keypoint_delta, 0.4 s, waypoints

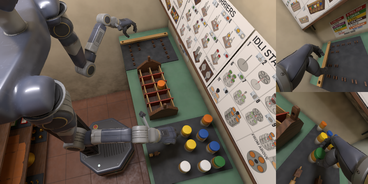R 100 854 252, 13 99 3, 96 -14 23, 44, tips 15 17 125, 24 76 125, 6 77 125, -10 40 66, -21 39 59. L -93 752 944, 25 96 10, -72 25 -65, 45, tips 15 -17 124, 24 -77 125, 6 -77 125, -10 -41 66, -22 -39 59. Base. Camera 944, -5 85 52, 100 6 0

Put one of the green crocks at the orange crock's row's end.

R500502501519498504481503495t501516497i499492499m500492498r500500495l501500497 L500500500497501497504499503t500500500i500500500m500500500r500500500l500500500 B500500500
